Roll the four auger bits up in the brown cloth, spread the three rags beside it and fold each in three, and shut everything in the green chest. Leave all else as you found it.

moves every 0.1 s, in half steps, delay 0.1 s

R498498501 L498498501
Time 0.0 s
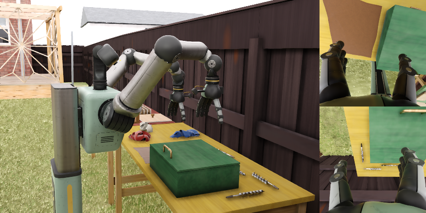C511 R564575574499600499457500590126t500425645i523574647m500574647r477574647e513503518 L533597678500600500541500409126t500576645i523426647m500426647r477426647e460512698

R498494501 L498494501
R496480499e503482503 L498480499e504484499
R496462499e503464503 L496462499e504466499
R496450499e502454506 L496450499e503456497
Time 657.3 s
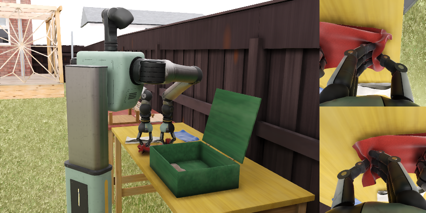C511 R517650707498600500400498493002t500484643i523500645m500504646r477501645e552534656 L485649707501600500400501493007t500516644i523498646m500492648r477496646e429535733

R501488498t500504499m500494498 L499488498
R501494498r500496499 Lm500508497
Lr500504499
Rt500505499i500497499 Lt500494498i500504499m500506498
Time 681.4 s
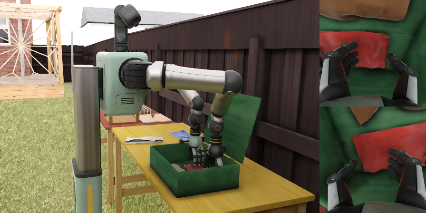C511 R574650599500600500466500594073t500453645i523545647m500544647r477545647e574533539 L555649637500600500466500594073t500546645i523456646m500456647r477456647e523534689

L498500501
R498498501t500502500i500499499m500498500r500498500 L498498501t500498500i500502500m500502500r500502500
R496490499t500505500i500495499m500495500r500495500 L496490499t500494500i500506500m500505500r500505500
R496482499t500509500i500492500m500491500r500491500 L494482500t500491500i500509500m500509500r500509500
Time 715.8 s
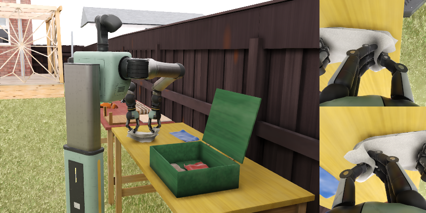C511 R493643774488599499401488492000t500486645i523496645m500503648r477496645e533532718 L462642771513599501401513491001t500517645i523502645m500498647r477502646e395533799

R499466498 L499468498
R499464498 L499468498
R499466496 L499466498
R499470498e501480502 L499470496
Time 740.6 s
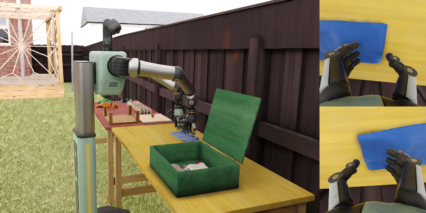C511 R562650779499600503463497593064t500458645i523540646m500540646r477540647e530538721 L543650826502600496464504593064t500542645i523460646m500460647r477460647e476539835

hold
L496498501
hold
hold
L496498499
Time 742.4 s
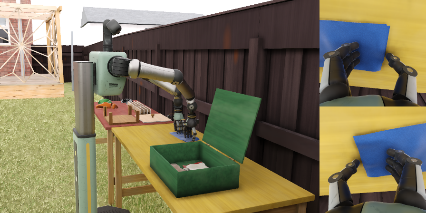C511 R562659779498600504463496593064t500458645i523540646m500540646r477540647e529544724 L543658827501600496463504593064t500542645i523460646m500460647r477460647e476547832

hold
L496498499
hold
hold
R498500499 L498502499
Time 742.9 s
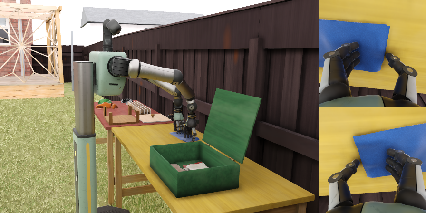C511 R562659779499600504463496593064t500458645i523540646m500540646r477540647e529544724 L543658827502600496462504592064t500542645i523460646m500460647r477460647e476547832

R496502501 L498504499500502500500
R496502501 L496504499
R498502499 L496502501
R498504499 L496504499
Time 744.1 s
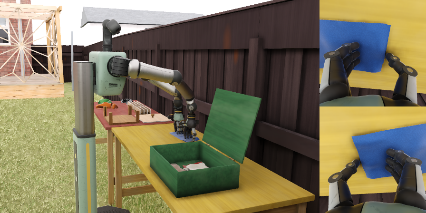C511 R562660779499600503463497593062t500458645i523538646m500538646r477538647e528545725 L543659827501600497463503593062t500541645i523462646m500462647r477462647e477548830

R493502506t500505500i500495500m500495500r500495500 L498502492t500495500i500505500m500505500r500505500
Rt500505500i500495500m500495500r500495500 L497504495t500495500i500505500m500505500r500505500
R495502503t500505500i500495500m500495500r500495500 L497504495t500495500i500505500m500505500r500505500
R495504503t500505500i500495500m500495500r500495500 L496502493i500505500m500505500r500505500
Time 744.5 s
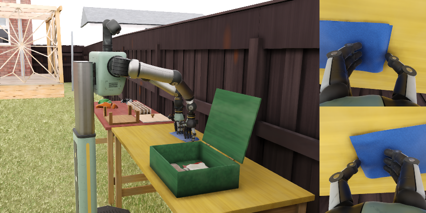C511 R562660780499600503463497593053t500462645i523534646m500533646r477533647e527545726 L544659826501600497463503593054t500538645i523468647m500467647r477466647e477548829

R495504505t500505500i500495500m500495500r500495500 L498502492t500495500i500505500m500505500r500505500
R495504505t500505500i500495500m500495500r500494500 L498504494t500495500i500505500m500506500r500505500
R495504503t500505500i500495500m500495500r500495500 L497504495t500495500i500505500m500506500r500505500
R495504503t500505500i500495500m500495500r500494500 L496504493i500505500m500506500r500505500
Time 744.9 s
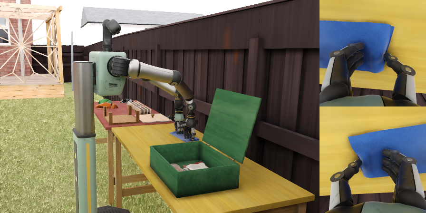C511 R561660781499600503463497593045t500465645i523529646m500528646r477528647e527545728 L544659824501600497463504593046t500536645i523473647m500472647r477471647e477549827

R495504503502502501500t500505500i500495500m500495500r500494500 L496504493t500495500i500505500m500506500r500505500
R493504504t500505500i500495500m500495500r500494500 L496502493t500495500i500505500m500506500r500505500
R493504504502500501500t500505500i500495500m500495500r500494500 L496504493498500499500t500495500i500505500m500506500r500505500
R493504506t500506500i500496500m500495500r500494500 L497504495t500495500i500505500m500506500r500505500
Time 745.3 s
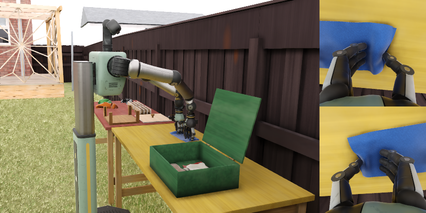C511 R561660782499600503463497593037t500467645i523524646m500522646r477522647e527545728 L545659823502600496463504593038t500533645i523479646m500477647r477476647e477549827

R493504506i500495500m500495500r500494500 L497504495t500495500i500505500m500506500r500505500
R493504506502500501500t500506499i500496500m500495500r500494499 L498502492t500495500i500505500m500506499r500505500
R493504506504500501500i500496500m500495500r500494499 L498502492496500499500t500495500i500505500m500507499r500505500
R493504506t500506500i500495500m500495500r500494500 L498504492t500495500i500505500m500506500r500505500
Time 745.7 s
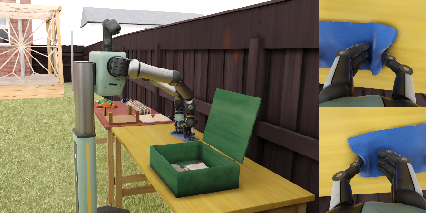C511 R560660783499600504463496593029t500470645i523519646m500517646r477516647e526545728 L545659822502600496463505593029t500530645i523484647m500484647r477482647e477549827

R493502506m500495500r500495500 L497504490t500494500i500505500m500505500r500505500
R493502506504500501500i500495500m500495500r500495500 L497502490496500499500i500505500m500505500r500505500
R493504506505500503500t500505500i500495500m500495500r500495500 L497502490t500494500i500505500m500506500r500505500
R493504506t500506500i500495500m500495500r500495500 Lt500494500i500505500m500505500r500506500
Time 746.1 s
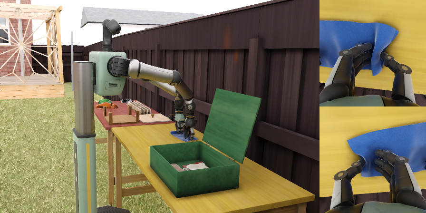C511 R560659784498600506463494593020t500473645i523513646m500511647r477510647e527545728 L545659821502600494463506593019t500526645i523490647m500490647r477487647e477549827

R493504506i500495500m500495500r500495500 L499504490496500499500t500494500i500505500m500505500r500506500
R493504506504500501500t500506500i500495500m500495500r500495500 L500502492t500494500i500505500m500506500r500506500
R493504506t500506500i500495500m500495500r500495500 L497502490496500499500t500494500i500505500m500506500r500506500
R493504504505500503500t500506500i500495500m500495500r500494500 L498504492t500494500i500505500m500506500r500506500
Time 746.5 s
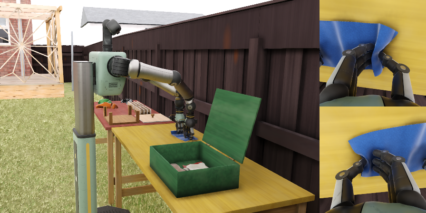C511 R560659785498600507463493593010t500477645i523508647m500506647r477504647e527546727 L546659820503600493462508592009t500522645i523495647m500495647r477494647e478549827

R493504506t500506500i500495500m500495500 L498504492495500497500t500494499i500505499r500506499
R493504504t500506500i500495500m500496500 Lt500493500i500503500m500504499
Rt500506500i500495500 L495504495t500493499i500502500
R496504501t500507500 L497502495t500496498i500501499m500504498
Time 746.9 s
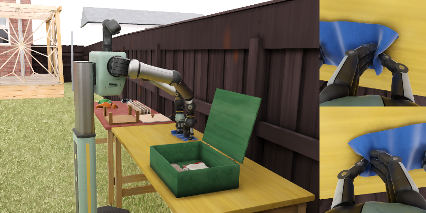C511 R559659786497600508463491593002t500482646i523502647m500501647r477500647e527546727 L546658820504600491462509592006t500520646i523499647m500497648r477499647e477549828

Rt500507500 Lt500492497i500504498m500506497r500504499
Rt500507499 Lt500489496i500505498m500508497r500505498
Rt500508499
R496502501t500504498i500499499m500497498 Lm500507497
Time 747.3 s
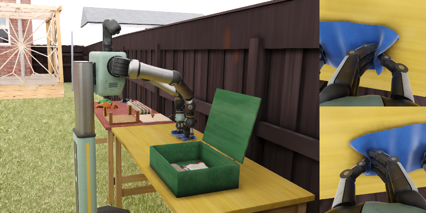C511 R559659786497600508464491593000t500485646i523501647m500503648r477500647e527546727 L546659819504600491463510592004t500519645i523501646m500498648r477501646e477549828

Rt500507497i500497499m500495498r500498499 L494504502
Rt500510495i500496498m500493497r500496498
R496504499t500512495i500496498m500492497
R496502499502500499500
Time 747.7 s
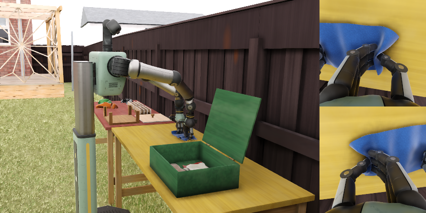C511 R559659786497600509463491593000t500486645i523497645m500503648r477497646e527546727 L546659819504599491463510592003t500518645i523502646m500497648r477501646e477549828

Rt500511496r500498499
L496502499
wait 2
L494502502
hold
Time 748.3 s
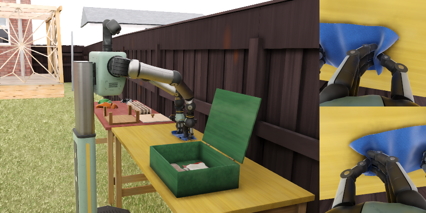C511 R559659786497600509463490593000t500487646i523496645m500504648r477497645e527546726 L546659819504599491463510592003t500518645i523502646m500497647r477501646e477549828

R498498499
hold
R499500496498500501500
R500498492496500499500
R501498487
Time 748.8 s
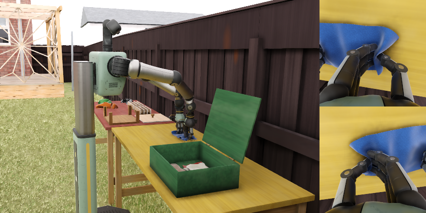C511 R559659786497600508463492593000t500487645i523496645m500504648r477497645e527545727 L546659819504599490463510592003t500518645i523502646m500497647r477501646e477549828

R504498484495498497500
R506498482493498498500
R505498480493500498500
R505498480493500498500
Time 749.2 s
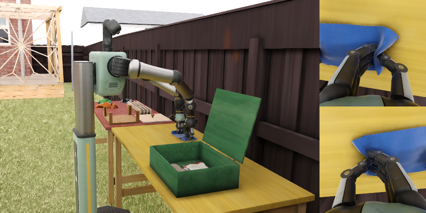C511 R561659783498600504462495593000t500487645i523496645m500504648r477497645e527545727 L546659819504599490463510592003t500518645i523502646m500497647r477501646e477549828

R507500478493500498500
R507500478
R507500478
R507502478
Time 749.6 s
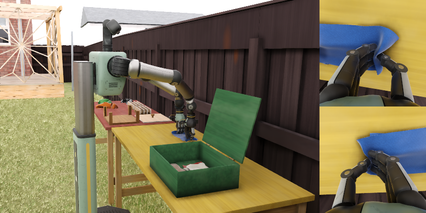C511 R562659779499600502462498593000t500488645i523499646m500505649r477499646e528544726 L546659819504599490463511592003t500518645i523500647m500497648r477500646e477549828

R507502478
R505502480
R504504482
R504504484
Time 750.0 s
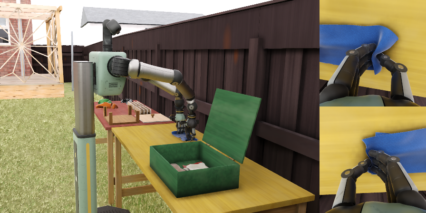C511 R563659777499600502462498592000t500489645i523499646m500507649r477500647e528544724 L546658818504599490463511592003t500517645i523499647m500496648r477499647e477549828

hold
Lt500492497
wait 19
R501504489495502497500
R501504489493504498500
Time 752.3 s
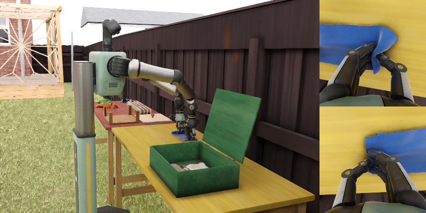C511 R563659777499600502462498592000t500489645i523499646m500507649r477500647e528544724 L546658818504599490463511592003t500516645i523499647m500495648r477498647e477549828

R502504491493502498500
R502502491
R501502489
hold
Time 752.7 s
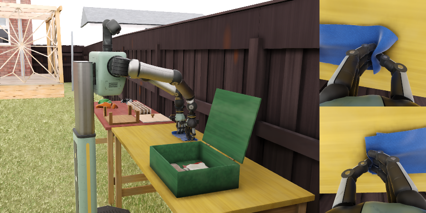C511 R563659777500600500462500593000t500489645i523498646m500507649r477500647e528544725 L546658818504599490463511592003t500516645i523500647m500495648r477498647e477549828

hold
R503502487499502498500t500504497i500501500m500492496r500499499
R503502487500502500500t500491499i500516502m500508498r500515501
R504502484t500476501i500533502m500520499r500531501
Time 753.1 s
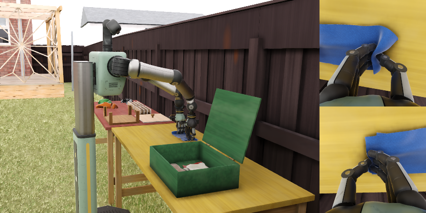C511 R563659777500600500463500593001t500489645i523500646m500509649r477502647e528544724 L546658818504599490463511592003t500516645i523500647m500495648r477498647e477549828

R502500485t500474501i500536500m500523498r500534499
R501498489t500477500m500519497r500529498 Li500504498
R500496494i500515499m500521497r500518498 Lr500505498
R499490496i500506500m500511499r500507500
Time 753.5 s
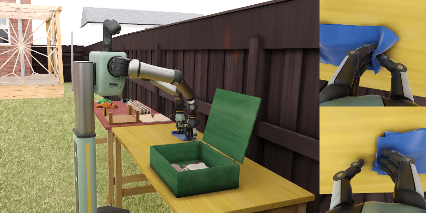C511 R564659774500600500463500593049t500465645i523535647m500532647r477536646e529544723 L546659819504599490463511592003t500516645i523502646m500496648r477500646e477549828

R498486499i500502500m500504500r500501500
R496484501r500498501
R495482505r500498500
R494480508
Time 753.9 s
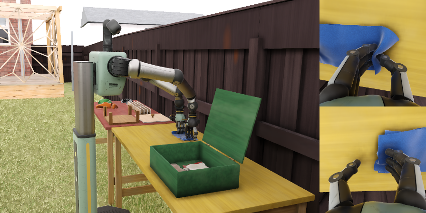C511 R564656774500600500463500593061t500460645i523538647m500539646r477539647e530542722 L546659819504599490463510592003t500516645i523502646m500496648r477501646e477549828

R492480510
R492482510
R494488510
R495492505
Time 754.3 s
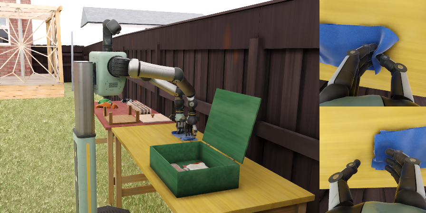C511 R563653776500600500463500593061t500460645i523538647m500539646r477538646e530540723 L546659819504599490463510592003t500516645i523502646m500496648r477501646e477549828

R495494505
R495496505
R495498503
R494498502
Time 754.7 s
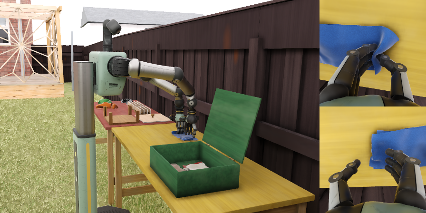C511 R563652778500600500463500593061t500460645i523538647m500539646r477538646e529540723 L546659819504599490463510592003t500516645i523502646m500496648r477501646e477549828

hold
hold
R498498501
hold
hold
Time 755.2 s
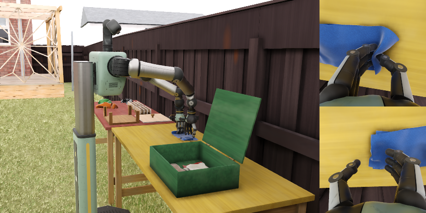C511 R563652778500600500463500593061t500460645i523538647m500539646r477538646e529540724 L546659819504599490463510592003t500516645i523502646m500496648r477501646e477549828

hold
hold
hold
R496498501
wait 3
R495502503t500499500i500502500m500501500r500501500 L494502502498500501500
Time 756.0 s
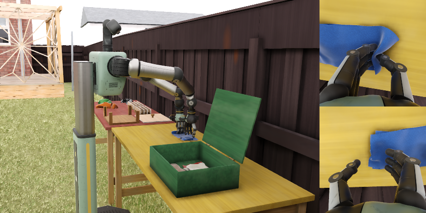C511 R562652778500600500463500593061t500460645i523538647m500539646r477538646e529540724 L546659819504599490463510592003t500516645i523502646m500496648r477501646e477549828

R490504509502500499500
R489506513 L492502502498500499500
R491506513r500501500 L492502502496500499500
R491506513 L494502502496500499500
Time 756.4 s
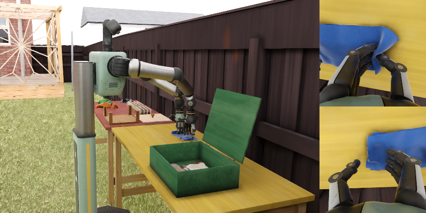C511 R561653781500600500463500593062t500460645i523539647m500539646r477539646e528541725 L546659819505599488463513592003t500516645i523502646m500496648r477501646e476549830

R490504511502500499500 L494502502498500499500
R490506509 L494502502498500499500
R491508506 L494502502496500499500
R493510506 L494502502496500499500
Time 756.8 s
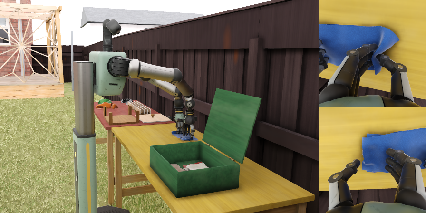C511 R559655783500600501463499593062t500460645i523540647m500539646r477539646e527542727 L546658819505599486463515592003t500516645i523502646m500496648r477501646e476549832

R495514503 L494502500496500499500
R496516501 L494502500496500499500
R500514500 L494502500496500499500
R498508499 L494502500
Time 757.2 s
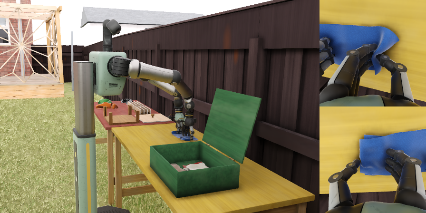C511 R559658784500600501463499593062t500460645i523540647m500539646r477539646e526545729 L546658819506598483464518591003t500516645i523502646m500496648r477501646e475549833

R497502497500498500500
hold
R498500499500500500500
R498500499m500500501
hold
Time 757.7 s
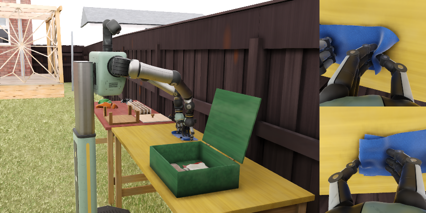C511 R559659784500600502463498593062t500460645i523540647m500540647r477539646e526545729 L546658819506598482464519591003t500516645i523502646m500496648r477501646e475549833

hold
R498502499i500499500
hold
R497502497
R497502497
hold
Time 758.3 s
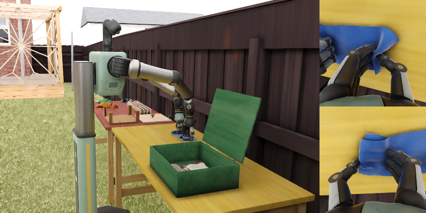C511 R559659783500600502463498593062t500460645i523539646m500540647r477539646e526546728 L546658819506598482464519591003t500516645i523502646m500496648r477501646e475549833

R498502499
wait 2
R497496497t500501500i500498500m500498499r500499500
R497490497t500505500i500495500m500495499r500495500
R498482492t500508500i500492500m500492500r500492500
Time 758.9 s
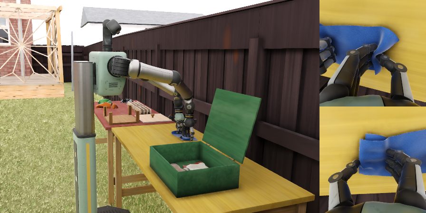C511 R559659783500600502463498593061t500460645i523539646m500539647r477539646e526545728 L546658819506598482464519591003t500516645i523502646m500496648r477501646e475549833

R497474488500500500500t500510500i500494500m500490500r500490500
R499466482t500503500i500499500m500498500r500499500
R500462475500498500500t500506499i500497500m500496499r500497500 L494500500
R495464472500488500500t500509498i500494499m500495499r500496499 L494498500
